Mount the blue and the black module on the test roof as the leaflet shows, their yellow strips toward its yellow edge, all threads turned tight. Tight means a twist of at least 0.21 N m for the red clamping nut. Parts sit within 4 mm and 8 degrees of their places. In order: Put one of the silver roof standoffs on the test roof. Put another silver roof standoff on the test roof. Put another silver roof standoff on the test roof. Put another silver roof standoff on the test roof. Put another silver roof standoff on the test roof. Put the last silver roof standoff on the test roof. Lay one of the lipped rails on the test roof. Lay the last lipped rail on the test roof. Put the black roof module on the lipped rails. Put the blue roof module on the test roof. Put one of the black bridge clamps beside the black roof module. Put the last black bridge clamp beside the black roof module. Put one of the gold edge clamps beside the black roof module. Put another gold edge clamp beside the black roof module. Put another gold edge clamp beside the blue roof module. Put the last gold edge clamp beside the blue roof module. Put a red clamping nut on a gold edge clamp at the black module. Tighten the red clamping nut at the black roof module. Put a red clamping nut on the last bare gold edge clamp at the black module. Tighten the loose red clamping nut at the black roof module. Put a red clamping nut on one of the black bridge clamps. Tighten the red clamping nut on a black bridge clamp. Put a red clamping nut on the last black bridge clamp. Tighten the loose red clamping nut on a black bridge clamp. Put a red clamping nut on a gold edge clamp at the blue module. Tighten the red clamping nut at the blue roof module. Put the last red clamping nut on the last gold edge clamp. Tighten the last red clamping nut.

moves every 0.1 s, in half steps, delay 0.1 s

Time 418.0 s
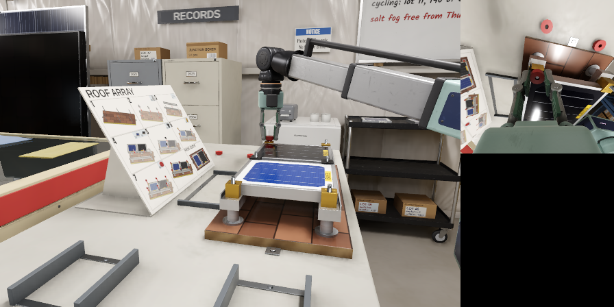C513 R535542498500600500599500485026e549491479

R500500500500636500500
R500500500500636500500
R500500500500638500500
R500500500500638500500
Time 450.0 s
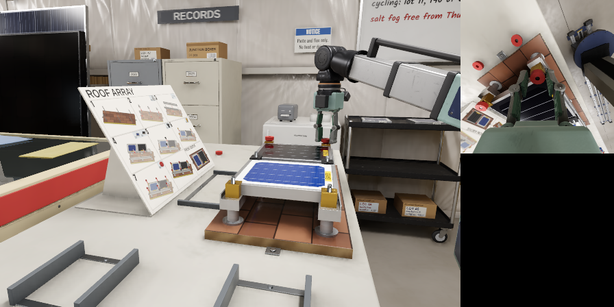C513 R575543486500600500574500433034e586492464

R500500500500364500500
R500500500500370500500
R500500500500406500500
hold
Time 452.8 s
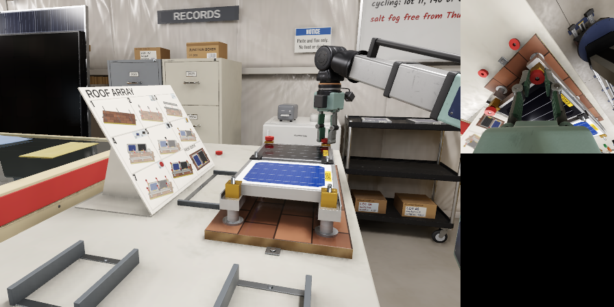C513 R575543486500600500547500412026e586492465

R498500499500636500500
R500500500500636500500
R500500500501636498500
R499500502501638498500
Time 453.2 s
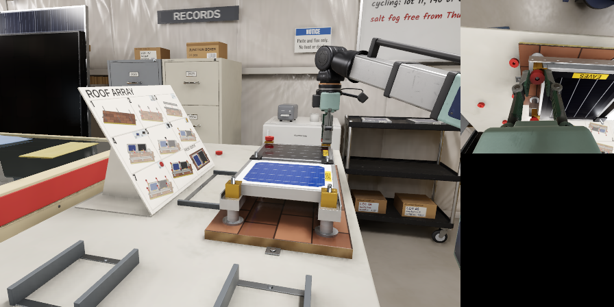C513 R576543486500600500471500404026e586492464

R499500502501638498500
R499500502500636500500
R499500502500636500500
R499498502501636498500
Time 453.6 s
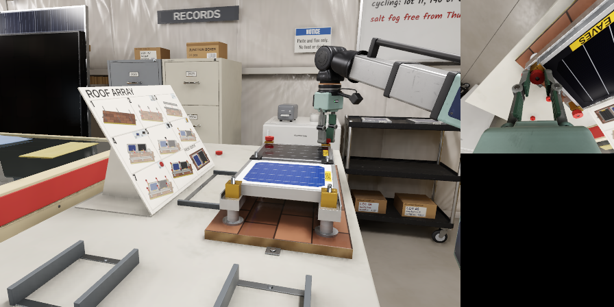C513 R575543486500600500412500453026e586492464

R499498502501638498500
R499498502501638498500
R499498502500638500500
R499498502500636500500
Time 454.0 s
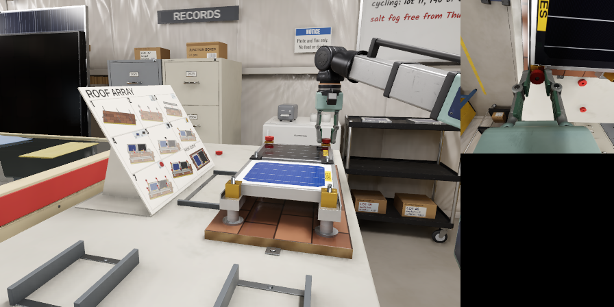C513 R575543486500600500404500529026e586492464

R500498500500636500500
R500498500500636500500
R500498500500636500500
R500498500500636500500
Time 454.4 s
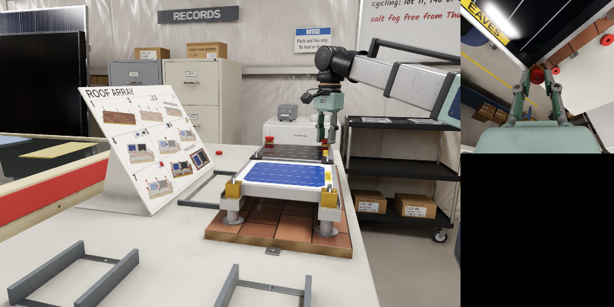C513 R575543486500600500452500588026e586492464

R500498500500638500500
R500498500500638500500
R500498500500638500500
R500498500500630500510
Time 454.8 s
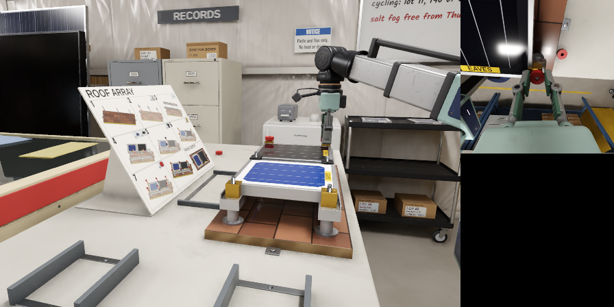C513 R575543486500600500528500596026e586492464

R500498500500592500508
R500498500500552500500
hold
R500500500498498499500
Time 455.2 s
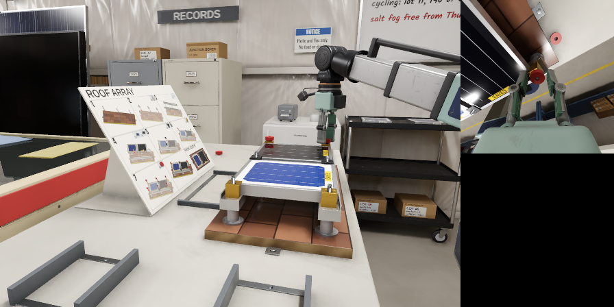C513 R575543486500600500577500564036e586492464

R500500500498454499500
R500500500500408500500
R500500500500374500500
R500500500500360500500
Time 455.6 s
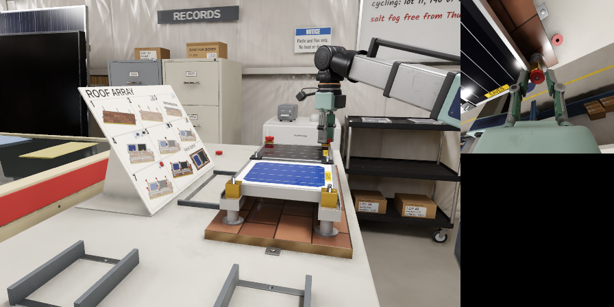C513 R575543486500600500563500577034e586492464

R500500500500356500500
R500500500500354500500
R500500500500354500500
R500500500500354500500
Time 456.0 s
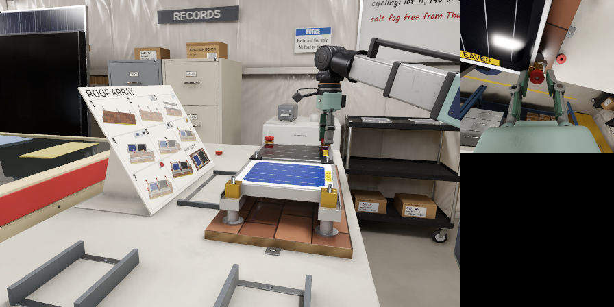C513 R575543486500600500488500599034e586492464

R500500500500354500500
R500500500500354500500
R500500500500354500500
R500500500500354500500
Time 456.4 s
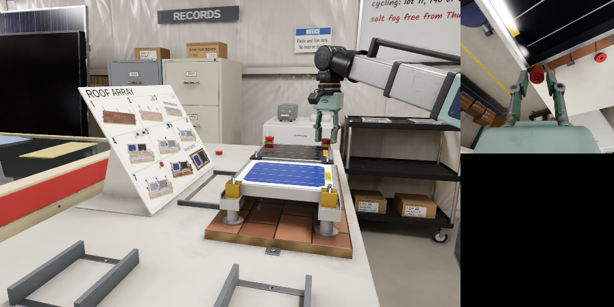C513 R575543486500600500418500557034e586492464

R500500500500352500500
R500500500500352500500
R500500500500354500500
R500500500500354500500
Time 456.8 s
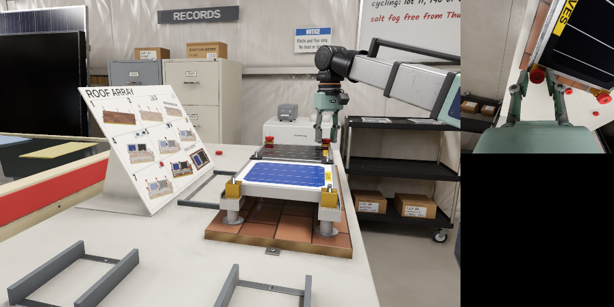C513 R575543486500600500403500477034e586492464

R500500500500354500500
R500500500500354500500
R500500500500354500500
R500500500500362500500
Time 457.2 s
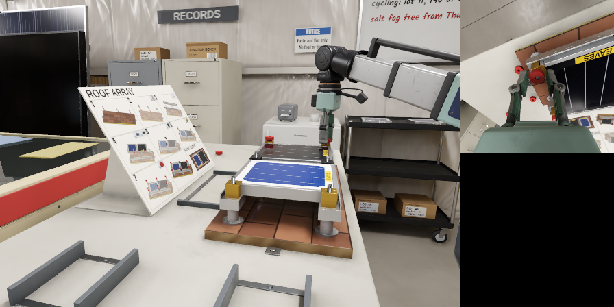C513 R575543486500600500452500412034e586492464

R500500500500400500500
R500500500500444500500
hold
R500500500500494500486
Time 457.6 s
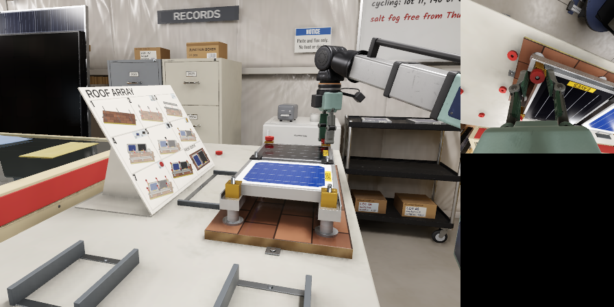C513 R575543486500600500512500401034e586492464

hold
hold
hold
hold
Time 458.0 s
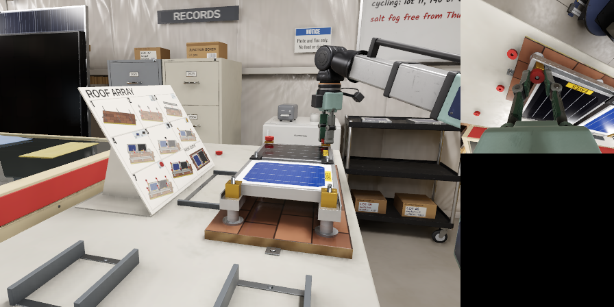C513 R575543486500600500515500401025e586492464

R500500500501500498493
R500500500501500498504
hold
hold
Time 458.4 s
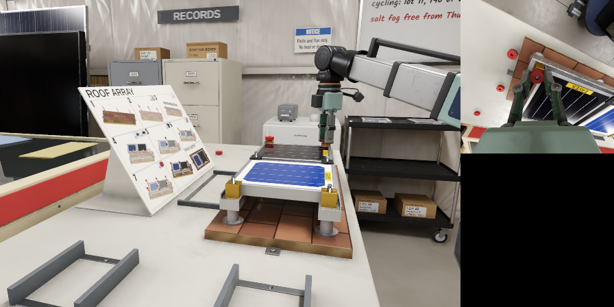C513 R575543486500600500515500401025e586492464

hold
hold
hold
R502500501500546500500
R502500501500592500500
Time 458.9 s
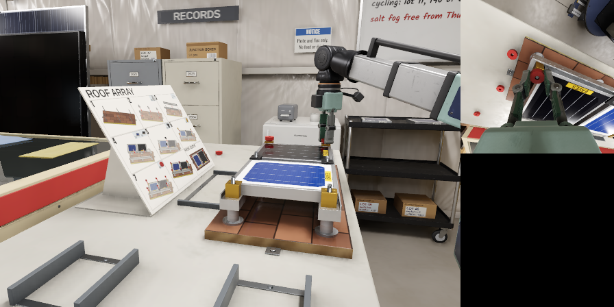C513 R575543486500600500514500401025e586492464

R502500501500628500500
R500500500500642500500
R500500500500646500500
R500500500500646500500
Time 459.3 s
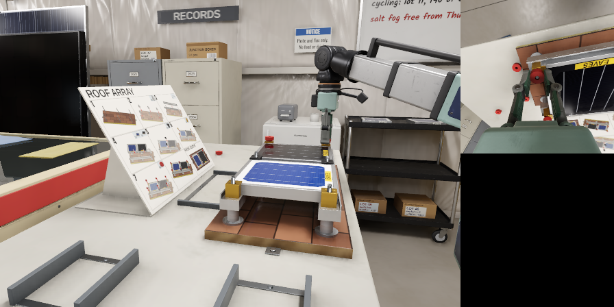C513 R575543486500600500447500415025e586492464

R500500500500646500500
R500500500500646500500
R500500500500646500500
R500500500500646500500
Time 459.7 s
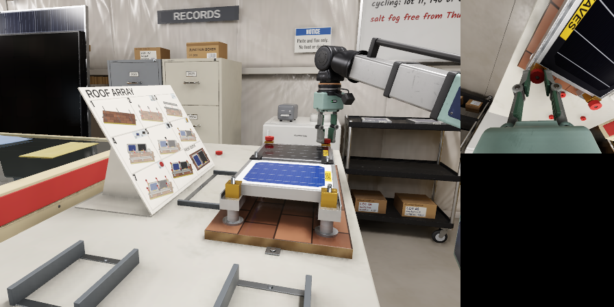C513 R575543486500600500402500482025e586492464

R500500500500646500500
R500500500500648500500
R500500500500648500490
R500500500500648500490
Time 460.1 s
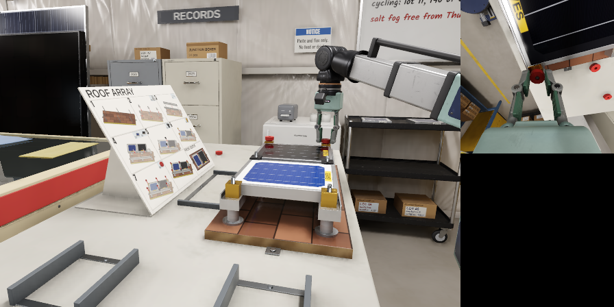C513 R575543486500600500420500560028e586492464

R500500500500648500490
R498500499500640500500
R500500500500602500490
R500500500500558500490
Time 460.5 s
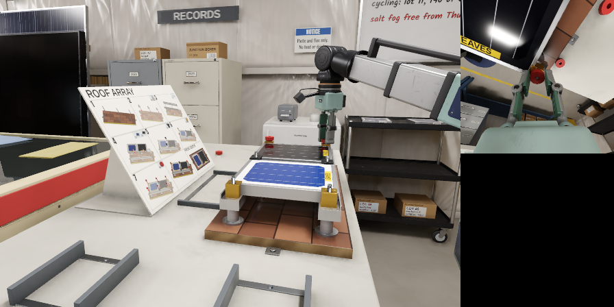C513 R575543486500600500488500599028e586492464

hold
hold
hold
hold
